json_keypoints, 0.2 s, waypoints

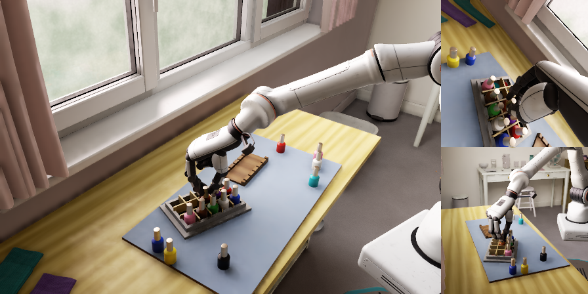R 522 457 85, -1 0 -100, 71 71 -1, 4, tips 21 52 176, 34 78 178, 9 75 177, -14 61 80, -31 59 72. Camera -210 923 782, 69 -48 -54, -55 -83 3
{"arm": {"points": [523.8, 457.4, 204.9, 513.9, 448.7, 85.1, 530.5, 465.4, 84.8], "thumb": [20.9, 51.7, 176.0], "index": [34.3, 78.2, 178.0], "middle": [8.9, 75.0, 177.1], "ring": [-14.1, 60.7, 79.8], "little": [-31.2, 59.5, 72.3]}}

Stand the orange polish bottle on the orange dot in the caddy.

{"arm": {"points": [523.6, 457.4, 204.0, 514.7, 450.1, 84.1, 529.2, 463.9, 83.9], "thumb": [21.4, 52.7, 175.5], "index": [33.8, 77.2, 177.5], "middle": [8.0, 75.1, 176.8], "ring": [-14.3, 61.1, 79.5], "little": [-30.2, 58.5, 72.9]}}
